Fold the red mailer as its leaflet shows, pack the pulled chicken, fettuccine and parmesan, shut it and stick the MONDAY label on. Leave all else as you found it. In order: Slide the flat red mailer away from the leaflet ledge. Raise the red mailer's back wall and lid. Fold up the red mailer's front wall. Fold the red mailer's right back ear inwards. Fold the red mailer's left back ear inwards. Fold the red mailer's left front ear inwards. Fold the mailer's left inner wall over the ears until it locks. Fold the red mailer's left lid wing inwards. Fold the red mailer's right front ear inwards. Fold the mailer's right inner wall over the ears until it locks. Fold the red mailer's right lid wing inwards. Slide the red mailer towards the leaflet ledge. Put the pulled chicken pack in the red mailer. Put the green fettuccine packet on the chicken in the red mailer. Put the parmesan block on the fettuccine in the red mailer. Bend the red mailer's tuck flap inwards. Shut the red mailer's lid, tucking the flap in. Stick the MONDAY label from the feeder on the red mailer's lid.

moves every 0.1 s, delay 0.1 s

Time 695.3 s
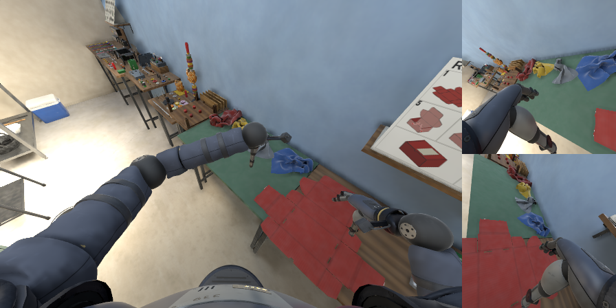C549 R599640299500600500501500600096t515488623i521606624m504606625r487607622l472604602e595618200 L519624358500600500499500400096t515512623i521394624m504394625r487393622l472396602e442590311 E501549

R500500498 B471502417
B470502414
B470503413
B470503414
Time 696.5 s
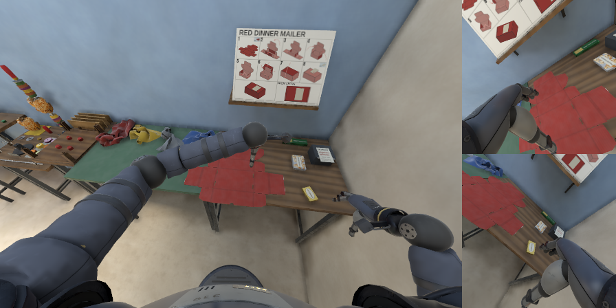C549 R599640300500600500501500600096t515488623i521606624m504606625r487607622l472604602e595618201 L519623358500600500499500400096t515512623i521394624m504394625r487393622l472396602e442590312 E501549

R498499501 B484501458
B487501465
B491501472
R499500502 L499501501 B494501482
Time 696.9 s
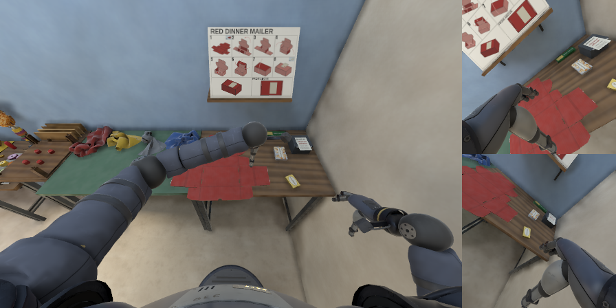C549 R598640300500600500502500600096t515488623i521606624m504606625r487607622l472604602e595618201 L519623358500600500499500400096t515512623i521394624m504394625r487393622l472396602e442590312 E501549

B497501490
L498501502
hold
hold
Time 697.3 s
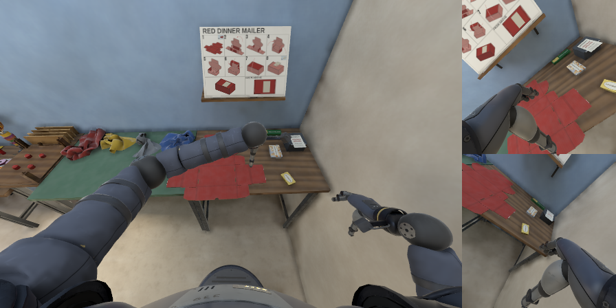C549 R598640300500600500501500600096t515488623i521606624m504606625r487607622l472604602e595618201 L519624358500600500499500400096t515512623i521394624m504394625r487393622l472396602e442590311 E501549

hold
hold
L499499501 B500500500
L495498506
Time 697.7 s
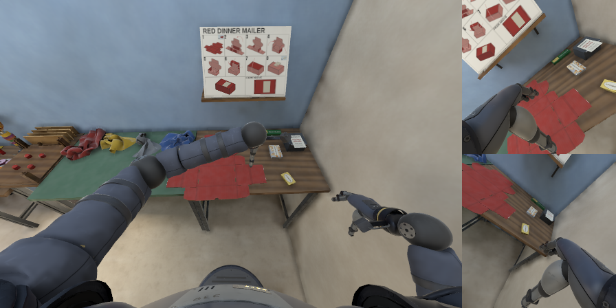C549 R598640300500600500501500600096t515488623i521606624m504606625r487607622l472604602e595618201 L519623358500600500499500400096t515512623i521394624m504394625r487393622l472396602e441590311 E501549

L486494516499499501500e496500500
L475490526499498501500e493502499
L463488534498498502500e489503498
L452487540498498502500e486502498
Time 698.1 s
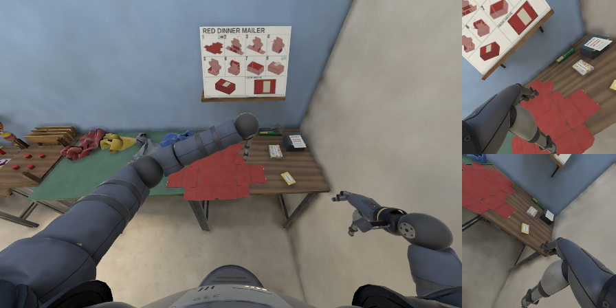C549 R598640300500600500501500600096t515488623i521606624m504606625r487607622l472604602e595618201 L509620368498600498501498400096t515512623i521394624m504394625r487393622l472396602e438591311 E501549

L439486544497497502500e484502498
L429488544496497502500e482502497
L420492539495498502500e480502496
L415495533495498502500e480503495
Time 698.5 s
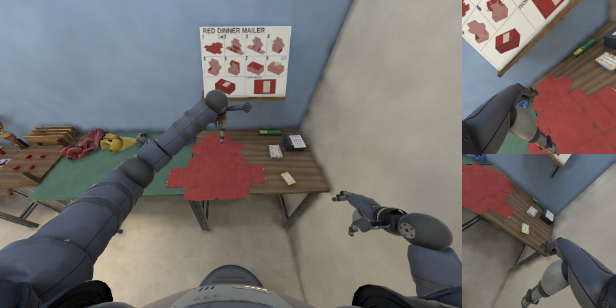C549 R598640300500600500501500600096t515488623i521606624m504606625r487607622l472604602e595618201 L480615386496600492504492400096t515512623i521394624m504394625r487393622l472396602e431591310 E501549

L413498525495499502500e479502495
L417502517495499501500e481502495
L424505510495500500500e483502495
L435507504495501500500e485502495
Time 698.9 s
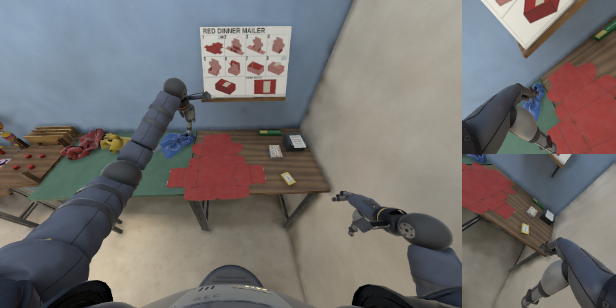C549 R598640300500600500501500600096t515488623i521606624m504606625r487607622l472604602e595618201 L445616394495598483506484402096t515512623i521394624m504394625r487393622l472396602e423592308 E501549

L447506501496501500500e487500496
L462505499e491501497
L477503499499500500500e495501498
L491501499
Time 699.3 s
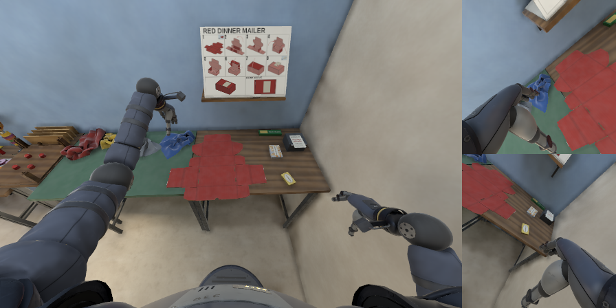C549 R598640300500600500501500600096t515488623i521606624m504606625r487607622l472604602e595618201 L428618394496598479505479402096t515512623i521394624m504394625r487393622l472396602e419592306 E501549

hold
hold
hold
hold
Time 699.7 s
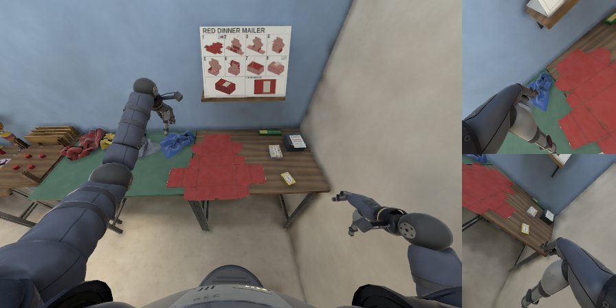C549 R598640300500600500501500600096t515488623i521606624m504606625r487607622l472604602e595618201 L427617394495598479505479402096t515512623i521394624m504394625r487393622l472396602e419592306 E501549

R499500501
R499502503
R499504506500499501500e498504507
R498507510e497507511
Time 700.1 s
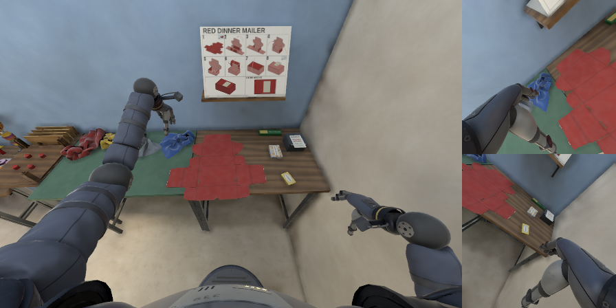C549 R598641301500600500501500600096t515488623i521606624m504606625r487607622l472604602e595619203 L427617394495598479505479402096t515512623i521394624m504394625r487393622l472396602e419592306 E501549

R496509515500498501500e496509516
R493511520500497501500e496511521
R491511524499496501500e495513526
R488513528499495501500e494513530
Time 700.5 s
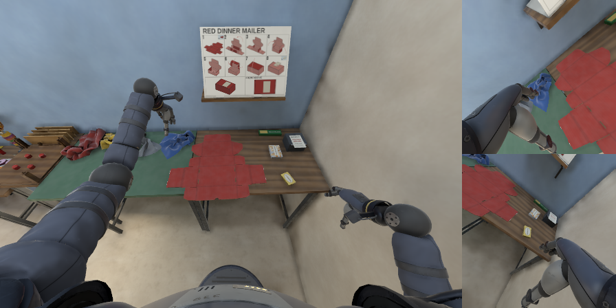C549 R595645309498600499497501600096t515488623i521606624m504606625r487607622l472604602e593624211 L427618394495598479505479402096t515512623i521394624m504394625r487393622l472396602e419592306 E501549

R486513532500494501500e494513534
R483512537500493500500e493512538
R479510540499492499500e492511544 L500500500
R476508544499491498500e491508547
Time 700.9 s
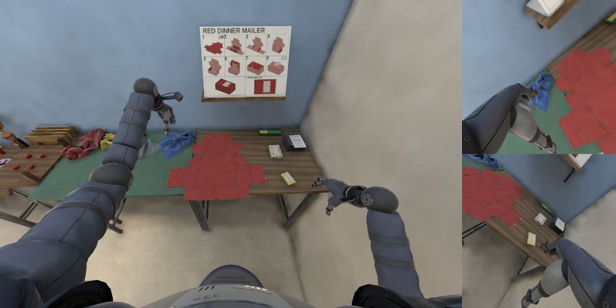C549 R588650324498600498487502599096t515488623i521606624m504606625r487607622l472604602e591629228 L427617394495598479505479402096t515512623i521394624m504394625r487393622l472396602e419592306 E501549

R473506546499490498500e490505550
R471503548499491498500e489502552
R468501550499493499500e486499554
R466499551497496501500e483495555
